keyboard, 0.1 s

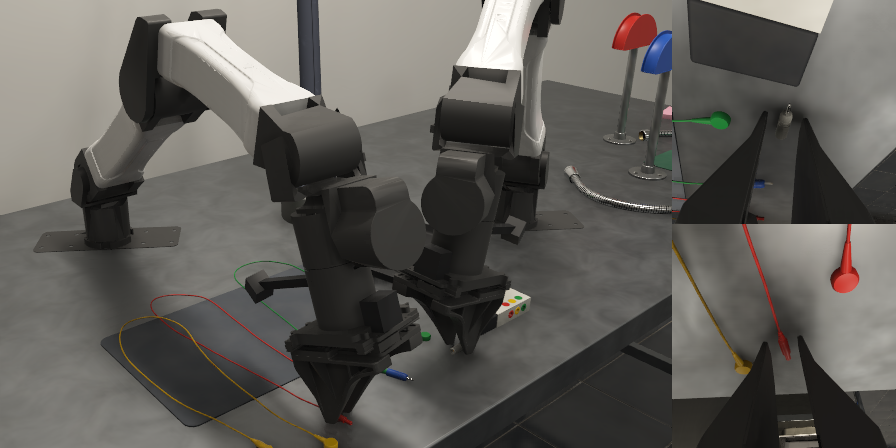R 1 447 590, 23 95 -22, 63 3 77, 20. L 137 448 709, -17 97 -15, 69 1 -72, 23. Camera 461, 0 40 92, 100 0 0

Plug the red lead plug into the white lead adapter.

R> x20 L> x23
